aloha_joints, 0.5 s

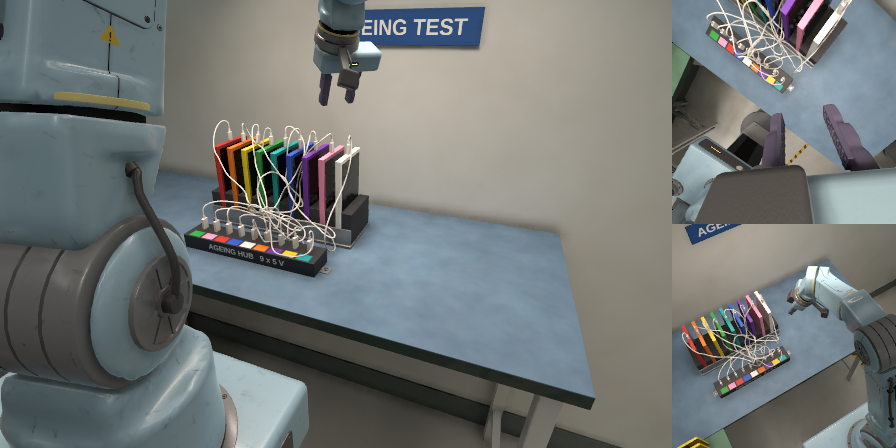R joints -12 16 -20 107 19 56 -91, 551 28 1170, 28 30 -91, 75 -66 1, 40. Torso joints 593. Camera -77 -248 1271, 82 34 -45, 38 -92 0
[-0.208, 0.281, -0.341, 1.864, 0.334, 0.982, -1.588, 0.55, 0.593]

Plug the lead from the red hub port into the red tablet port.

done
